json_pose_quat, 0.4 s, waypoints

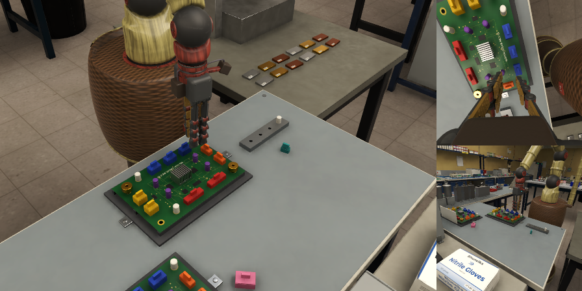R 400 -164 975, -1 -1 -100, -97 25 0, 30. Base. Camera 994 -690 1610, -53 55 -65, 71 70 1
{"arm": {"position": [0.400, -0.164, 0.975], "rotation": [0.006, 0.614, -0.789, 0.001], "gripper": 0.030}, "base": [0.000, 0.000, 0.000]}

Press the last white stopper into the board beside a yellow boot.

{"arm": {"position": [0.430, -0.019, 0.975], "rotation": [0.001, 0.515, -0.857, 0.000]}}
